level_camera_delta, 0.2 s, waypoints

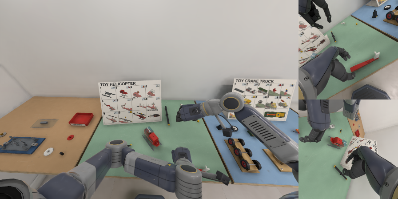R 177 429 339, -4 89 45, -100 0 -9, 16, tips 15 25 124, 15 69 126, 7 43 74, -10 40 66, -21 39 60. L 167 538 167, 18 98 -2, -12 0 -99, 53, tips 15 -12 125, 24 -81 125, 6 -81 125, -10 -40 66, -22 -39 60. Base. Camera 601, 0 64 77, 100 0 0

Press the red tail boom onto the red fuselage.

R500500500500500500501t500500500i500500500m500500500r500500500l500500500 L500500500500500500501t500500500i500500500m500500500r500500500l500500500
